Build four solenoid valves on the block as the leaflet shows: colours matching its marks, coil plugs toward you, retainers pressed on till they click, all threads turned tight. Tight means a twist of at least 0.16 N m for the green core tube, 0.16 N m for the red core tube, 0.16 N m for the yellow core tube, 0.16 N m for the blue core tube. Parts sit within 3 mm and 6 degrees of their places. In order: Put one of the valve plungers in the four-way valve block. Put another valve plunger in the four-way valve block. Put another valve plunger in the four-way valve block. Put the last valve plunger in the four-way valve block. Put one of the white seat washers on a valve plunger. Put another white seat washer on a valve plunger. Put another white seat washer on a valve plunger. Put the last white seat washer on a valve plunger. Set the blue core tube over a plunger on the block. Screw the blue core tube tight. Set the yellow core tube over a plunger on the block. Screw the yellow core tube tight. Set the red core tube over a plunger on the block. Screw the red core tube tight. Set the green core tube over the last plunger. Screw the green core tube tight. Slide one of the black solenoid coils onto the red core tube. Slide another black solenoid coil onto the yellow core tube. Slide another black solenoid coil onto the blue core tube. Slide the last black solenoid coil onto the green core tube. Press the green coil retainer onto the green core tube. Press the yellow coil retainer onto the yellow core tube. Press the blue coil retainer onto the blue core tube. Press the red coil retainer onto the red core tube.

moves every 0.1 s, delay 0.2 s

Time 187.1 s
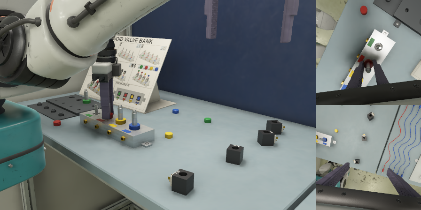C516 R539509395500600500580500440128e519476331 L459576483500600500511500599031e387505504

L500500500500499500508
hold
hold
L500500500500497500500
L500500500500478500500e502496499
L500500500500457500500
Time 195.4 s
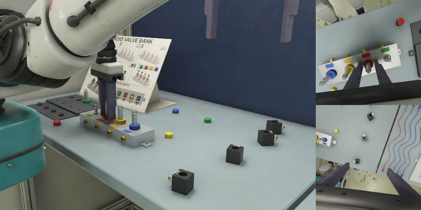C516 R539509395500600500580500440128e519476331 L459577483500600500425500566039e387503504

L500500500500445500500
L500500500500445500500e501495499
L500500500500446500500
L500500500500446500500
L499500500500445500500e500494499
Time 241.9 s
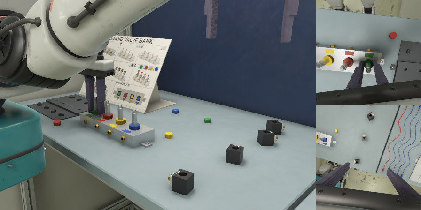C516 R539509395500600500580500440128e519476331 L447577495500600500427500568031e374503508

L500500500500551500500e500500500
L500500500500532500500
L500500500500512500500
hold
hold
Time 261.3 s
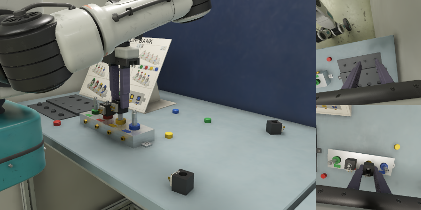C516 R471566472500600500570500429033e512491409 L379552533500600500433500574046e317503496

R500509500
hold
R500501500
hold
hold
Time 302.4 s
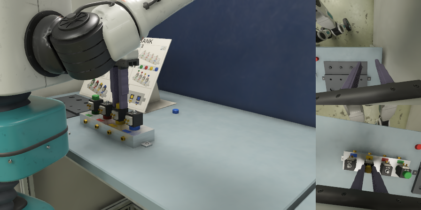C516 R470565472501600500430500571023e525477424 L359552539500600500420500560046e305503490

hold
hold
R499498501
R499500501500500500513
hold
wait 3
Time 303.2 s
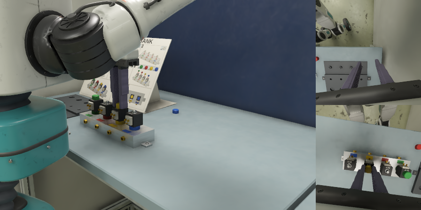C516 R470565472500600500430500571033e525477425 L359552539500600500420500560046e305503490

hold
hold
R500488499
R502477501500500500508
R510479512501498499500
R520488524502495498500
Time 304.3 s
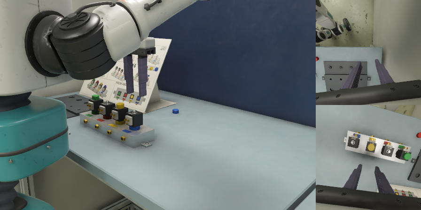C516 R486559490504600505422500562044e525480426 L359552539500600500420500560046e305503490

R536515542505491497500
R535515543505492497500
R535516543505492497500
R535517543505491497500
R532518540505492498500
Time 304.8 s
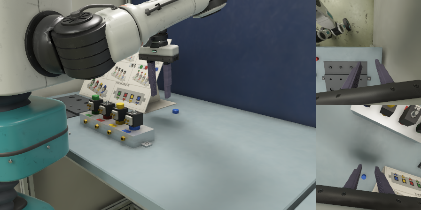C516 R505567513507599512413500549044e523490434 L359552539500600500420500560046e305503490

R524518531504494498500
R514516519503495498500
R506510509
hold
hold
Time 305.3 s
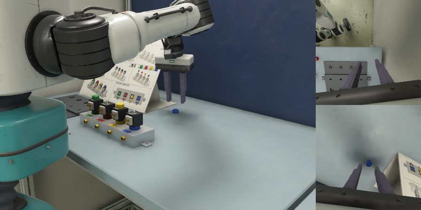C516 R516576527507598517408500539044e519499441 L359552539500600500420500560046e305503490

hold
R499504500501500500500
R498508499
R499515499
R499518500
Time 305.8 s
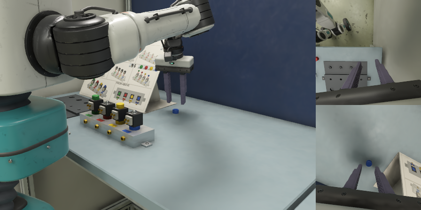C516 R515578527508598519408500539044e520499441 L359552539500600500420500560046e305503490

R499517500
R500512500
R500507500
hold
hold
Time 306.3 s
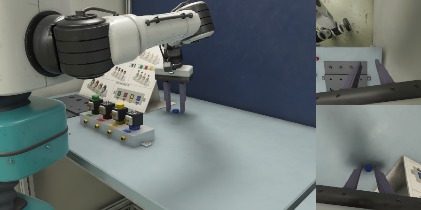C516 R515585527508598518408500539044e520503441 L359552539500600500420500560046e305503490

hold
R500499500500500500460
R500499500500500500460
R500500500500500500460
hold
R500500500500500500460
R500500500
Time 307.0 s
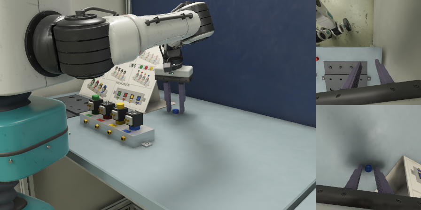C516 R515585527508598519408500539023e520503441 L359552539500600500420500560046e305503490

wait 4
R500488500e499490499
R499476499
R495470491500502500500
R491473481500505500500
R486477470500506500500
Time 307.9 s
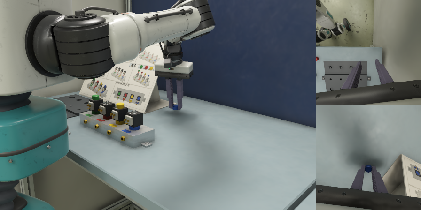C516 R515578526508598519408500540023e521497439 L359552539500600500420500560046e305503490

R481480461499507500500
R478483456499507501500
R477485455499507501500
R477487455498508501500
R477487455498508500500e505481478
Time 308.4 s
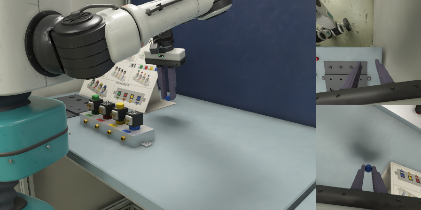C516 R506567507510598519414499550023e529486425 L359552539500600500420500560046e305503490

R477487456499507500500
R477488455499507501500
R477488455499507501500
R477489455498507500500
R476491454498508500500e499486485
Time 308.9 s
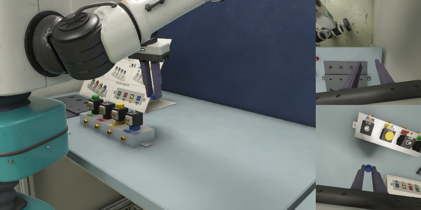C516 R493560483512598517421499562023e532478413 L359552539500600500420500560046e305503490

R477494456499508501500e498487486
R483501467499506501500
R490507479499504500500
R495506491
R498502498
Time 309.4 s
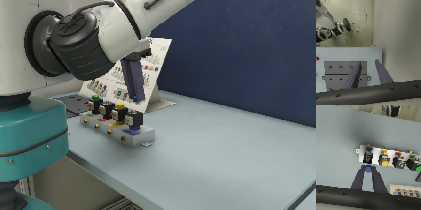C516 R483557462514598515430499571023e531473408 L359552538500600500420500560046e305503490

hold
hold
R500504500
R500508500
R500508500
R500506500
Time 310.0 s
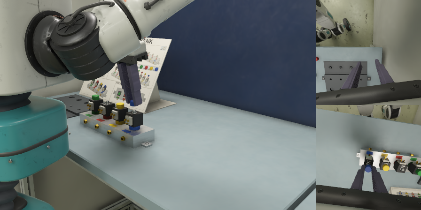C516 R482559460515598514430500572023e531473409 L359552539500600500420500560046e305503490

R500506500
R500507500
hold
R500501500
hold
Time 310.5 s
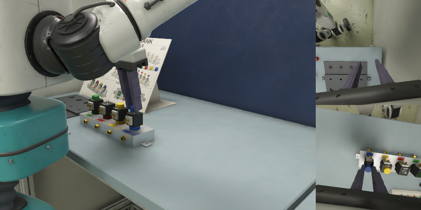C516 R482563460515598514430500572023e531475410 L359552539500600500420500560046e305503490

hold
R500503500
R500505500
R500506500
R500508500
R500510500499500501500
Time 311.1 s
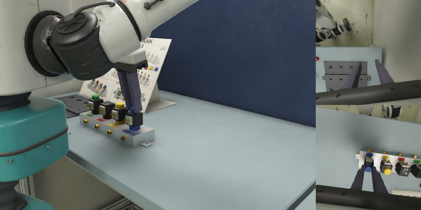C516 R482563460515598515430500572023e531475410 L359552538500600500420500560046e305503490

R500510500
hold
hold
hold
R499506500
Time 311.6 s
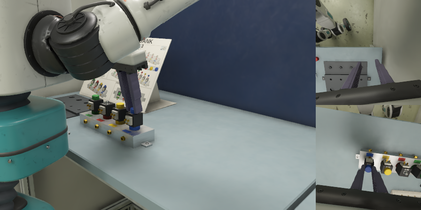C516 R482564460515598515430500572023e532475411 L359552538500600500420500560046e305503490

R499503500
R499500500
R499498500
R499497500
hold
hold
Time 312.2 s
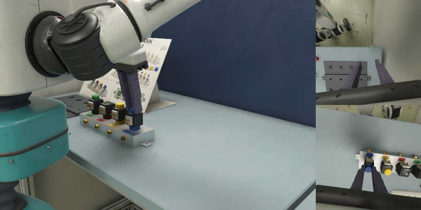C516 R482564460514598514430500572023e532475410 L359552539500600500420500560046e305503490

R499499500
R499500500500500500513
hold
hold
R500500500
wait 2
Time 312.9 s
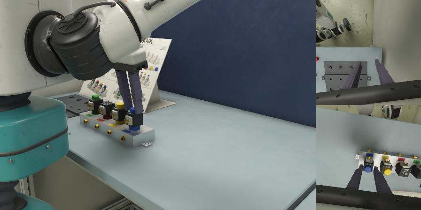C516 R482564460514598514430500571036e532475410 L359552539500600500420500560046e305503490

hold
R500489500 L509503492500499500497
R502477499e499490488 L519506484500498500500
R512475494499500501500e505495476 L528508476500497500500
R524481488498500502500e514506465 L534511470500496500500
R537487483498500502500e519517456 L538513467499496500500
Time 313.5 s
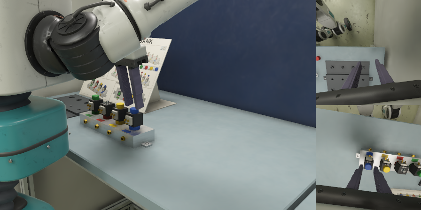C516 R483557460514598514430500571036e532473405 L365554534500600501418499558043e306503491

R546492480498500502500e519524450 L538513467499496499500
R548494478497500502500e516528450 L537513468500495499500
R548495478497500502500e511530454 L537513468500495499500
R549496478497500502500e507531458 L537514468499496500500
R550497478497500502500e503529463 L538514468499496500500
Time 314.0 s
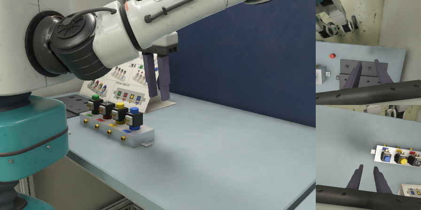C516 R505551450509599510430499571036e542487379 L385561517500600501414499551043e314502498

R550497478497500501500 L538514468500495499500
R549497478497500501500 L537515468500495499500
R549497479497500501500 L536516469499496499500
R550498478496501501500 L534517470499496500500e540499514
R550500478496501502500 L525517478500497500500
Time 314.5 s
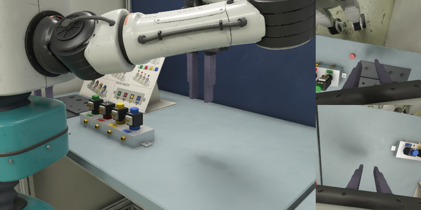C516 R531550438504600506430499571036e542501362 L406569499500600500410500543043e333501508

R547502479497500502500 L515515487500498499500
R535506485 L506509495
R522509491498500499500 L502503499
R511507496
hold
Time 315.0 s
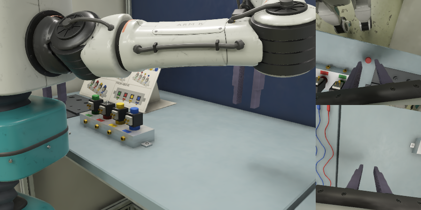C516 R554551428499600501430499571036e541507357 L415576491500600500408500540043e343502511

hold
hold
R500500500500500500500 L499506500
L499513500
L499516500
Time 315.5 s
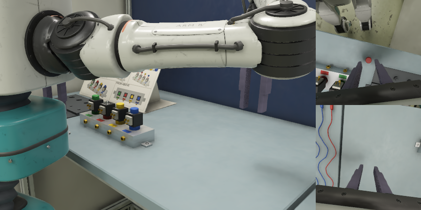C516 R555552428500600500430500571036e541507357 L415576491500600500408500540043e343502511

L499516500
L500514499
L500511500
L500507500
hold
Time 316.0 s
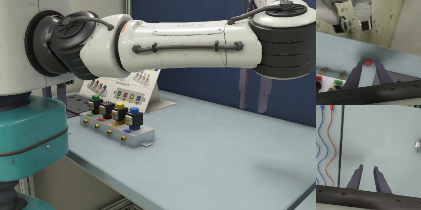C516 R555553428500600500430500571036e541507357 L415584491500600500408500540043e343507512

hold
hold
L500499500500500500460
L500500500500499500460
L500500500500499500460
L500500500500500500469
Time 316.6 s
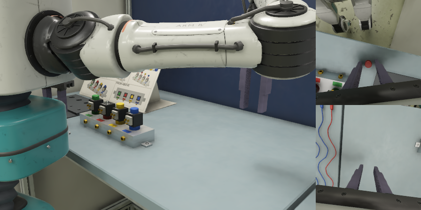C516 R555553428500600500430500571036e541507357 L415585491500600500408500539031e343507512

hold
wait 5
L500488500
L500475500500501500500
L501466500500503500500e498482498
L504462499500506500500e502479498
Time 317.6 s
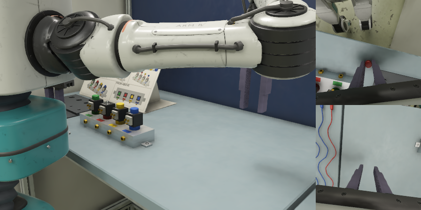C516 R556553428500600500430500571036e541507357 L415582491500600500408500539023e343504511

L513459498500508501500e514477499
L524459496500510501500e526478500
L537467493500510501500e539482501
L546478491500510500500e548487500
L551487491500510500500e552491497
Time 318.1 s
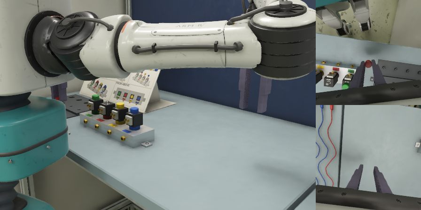C516 R555553428500600500430500571036e541507357 L423561490500600500414500552023e353493511

L552492491500510499500e551495494
L553496491500509499500e550499491
L551500491500509499500e546502489
L538507493500508499500e533505491
L522512496500505498500
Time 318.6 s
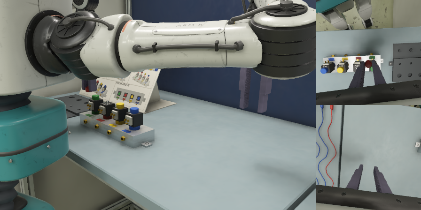C516 R555553428500600500430500571036e541507357 L450555485499600500425499566023e382491507

L509510500500502498500
hold
hold
hold
L501504499
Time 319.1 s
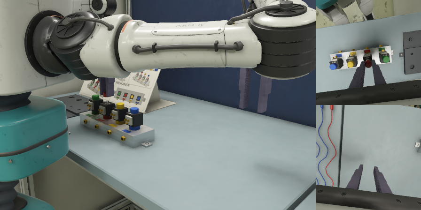C516 R555553428500600500430500571036e541507357 L459559484500600500430501571023e387493506

L501507499
L500508499
L500507500
L500507500
L500507500
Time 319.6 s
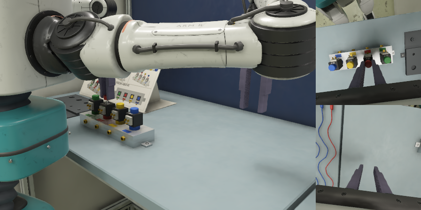C516 R556553428500600500430500571036e541507357 L459562483500600500430501571023e387494506

hold
L500502500
hold
hold
L500502500
L500504500
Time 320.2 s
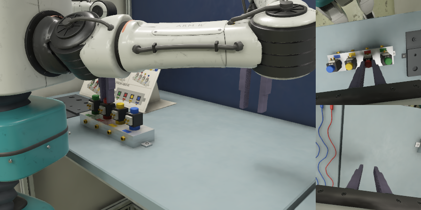C516 R555553428500600500430500571036e541507357 L459564483500600500430500571023e387495507

L500506500
L500508500
L500509500
R501501501 L500510500
L500510500
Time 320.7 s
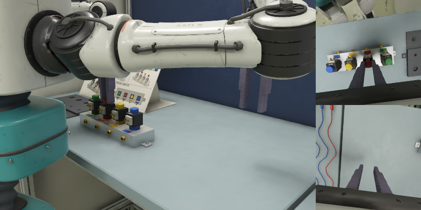C516 R555552427500600500430500571036e541507357 L459564483501600500430500571023e387496507

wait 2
L500506500
L500502500500501501500
L500499500
L500497500500500500500
hold
